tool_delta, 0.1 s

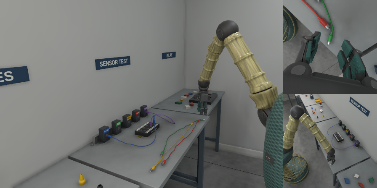R 466 509 1479, -1 100 1, -1 -1 100, 54. Base. Camera 590, -1 23 97, 100 4 0

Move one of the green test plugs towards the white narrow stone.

R498499505500500500500 B500500500
